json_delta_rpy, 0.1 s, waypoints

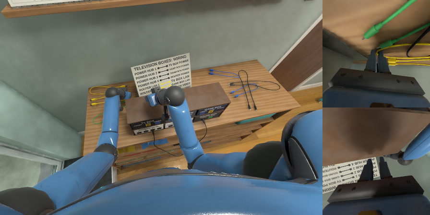R 490 -20 221, 57 38 -73, -39 90 17, 22. L 687 118 18, 54 -24 -81, 41 91 0, 10. Base. Camera 98 -12 758, 52 -9 -85, -17 -99 0

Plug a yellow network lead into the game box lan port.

{"right": {"position": {"x": 0.0, "y": 0.0, "z": 0.6}, "rotation": {"roll": -0.2, "pitch": 0.1, "yaw": 0.3}}, "left": {"position": {"x": 0.4, "y": -0.2, "z": -0.4}, "rotation": {"roll": 0.0, "pitch": 0.3, "yaw": -0.4}, "grip": 0.00}, "base": {"forward": 0.0, "left": 0.1, "turn_left": 0.0}}
